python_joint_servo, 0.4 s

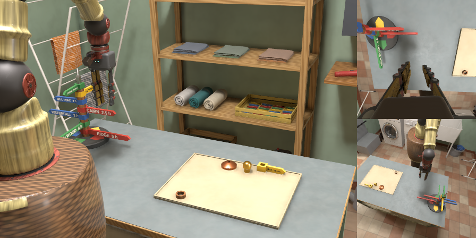R joints 1 19 34 86 0 41 11, 615 -9 1082, 0 0 -100, -22 -97 0, 37. Torso joints 402. Base. Camera -784 -541 1619, 90 17 -39, 17 -99 -4
arm.servo_j([0.020, 0.328, 0.592, 1.506, 0.007, 0.708, 0.199])
arm.gripper.move(0.037)
torso.move(0.402)
base.move(0.000, 0.000, 0.000)

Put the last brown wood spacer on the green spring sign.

arm.servo_j([0.205, 0.266, 0.673, 1.630, -0.002, 0.575, 0.009])
arm.gripper.move(0.040)
